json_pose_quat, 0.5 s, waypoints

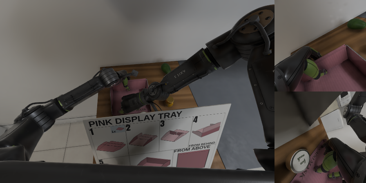R 366 53 14, 36 15 -92, -39 92 0, 50, tips 10 3 124, 11 94 125, 6 43 73, -10 40 65, -22 39 59. L 516 71 18, 2 -26 -97, -100 -9 0, 20, tips 18 -17 125, 28 -52 125, 5 -52 125, -13 -50 122, -27 -51 109. Base. Head 2 56. Camera 91 3 575, 56 2 -83, 3 -100 0
{"right": {"position": [0.366, 0.053, 0.014], "rotation": [0.197, -0.197, 0.960, 0.040], "gripper": 0.050, "thumb": [0.010, 0.003, 0.124], "index": [0.011, 0.094, 0.125], "middle": [0.006, 0.043, 0.073], "ring": [-0.010, 0.040, 0.065], "little": [-0.022, 0.039, 0.059]}, "left": {"position": [0.516, 0.071, 0.018], "rotation": [0.089, 0.732, -0.668, 0.096], "gripper": 0.020, "thumb": [0.018, -0.017, 0.125], "index": [0.028, -0.052, 0.125], "middle": [0.005, -0.052, 0.125], "ring": [-0.013, -0.050, 0.122], "little": [-0.027, -0.051, 0.109]}, "base": [0.000, 0.000, 0.000], "head": [0.034, 0.973]}

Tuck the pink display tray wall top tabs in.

{"right": {"position": [0.367, 0.050, 0.003], "rotation": [0.192, -0.198, 0.961, 0.033], "gripper": 0.052, "thumb": [0.015, 0.001, 0.124], "index": [0.015, 0.092, 0.126], "middle": [0.006, 0.043, 0.074], "little": [-0.021, 0.040, 0.058]}, "left": {"position": [0.526, 0.070, 0.022], "rotation": [0.129, 0.725, -0.673, 0.064], "gripper": 0.004, "thumb": [0.018, -0.054, 0.114], "index": [0.020, -0.037, 0.118], "middle": [0.004, -0.044, 0.122], "ring": [-0.012, -0.046, 0.120], "little": [-0.027, -0.049, 0.109]}}
